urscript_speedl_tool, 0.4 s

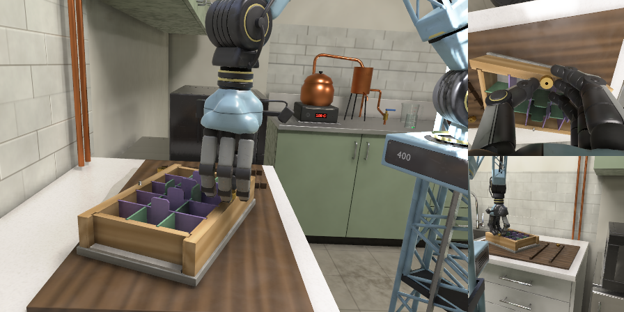R 4 216 588, 0 100 1, -16 1 -99, 28, tips 0 -25 175, 30 17 176, 0 26 179, -30 16 176. Camera 331, 2 26 96, 100 -6 0

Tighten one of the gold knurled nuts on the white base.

speedl(in_tool([-0.003, 0.000, -0.002, 0.01, 0.00, -1.82]), a=5)
rq_move(194)
set_thumb([0.000, -0.008, 0.001])
set_index([0.000, 0.020, 0.002])
set_middle([0.000, 0.001, -0.003])
set_ring([0.000, 0.021, 0.003])
